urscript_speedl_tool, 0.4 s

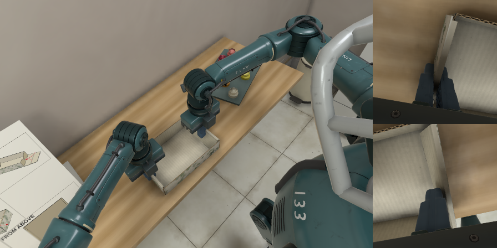R -8 607 408, -1 100 -1, 74 2 67, 0. L -165 631 285, -1 100 0, 75 0 66, 6. Base. Camera 1477, -7 80 59, 100 9 0

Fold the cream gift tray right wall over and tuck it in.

speedl(in_tool([0.000, -0.015, 0.033, -0.17, 0.01, 0.00]), a=5) # right
rq_move(255) # right
speedl(in_tool([0.000, 0.000, 0.000, 0.00, 0.00, 0.00]), a=5) # left
rq_move(255) # left
set_base([0.000, 0.000, 0.000])
